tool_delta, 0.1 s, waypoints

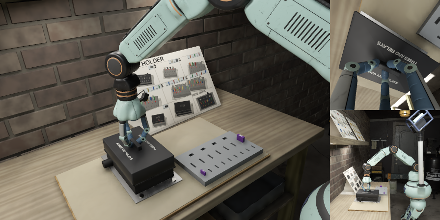R -128 446 695, 0 100 -1, 53 -1 -85, 16, tips 0 -22 145, 11 7 145, -12 7 145. Base. Camera 555, -3 44 90, 100 6 0

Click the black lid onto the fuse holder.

R500500498499501500505t500526486i467481471m534480470 B500501500
